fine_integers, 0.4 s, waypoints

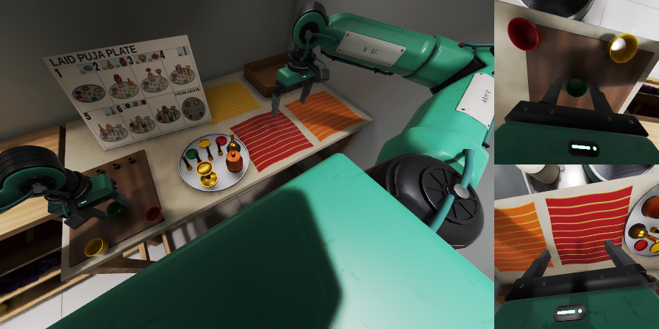R 430 -399 907, 0 0 -100, 0 100 0, 110. L 436 205 800, 0 0 -100, 1 100 0, 57. Base. Head -32 57. Camera 113 -38 1258, 46 -29 -84, -53 -85 0
43021,-39874,90707,-3,-31395,-31,11000,43649,20454,79961,176,31395,-27,5744,0,0,0,-5547,9962

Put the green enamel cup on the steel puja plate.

43017,-39852,90721,-3,-31400,-41,11000,43713,20419,79908,79,31425,-32,5144,12,9,-5,-5547,9962
